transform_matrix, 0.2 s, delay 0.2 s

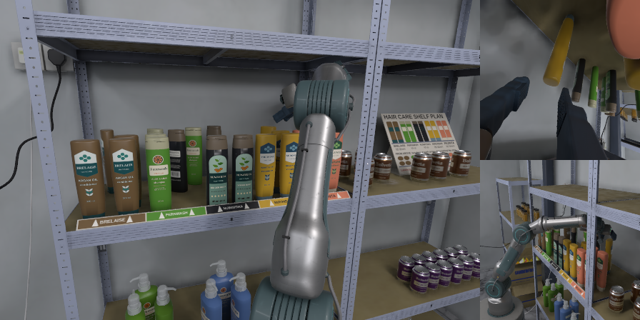R 631 -236 1268, 64 51 -58, -63 78 0, 53. Base. Camera -299 193 1333, 93 -28 -22, -29 -96 1
matrix: -0.449 -0.628 0.636 0.631 -0.361 0.778 0.513 -0.236 -0.817 0.000 -0.576 1.268; gripper: 0.053
base: 0.000 0.000 0.000

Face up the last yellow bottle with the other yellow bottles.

matrix: -0.432 -0.652 0.623 0.633 -0.370 0.758 0.537 -0.236 -0.822 0.002 -0.569 1.268
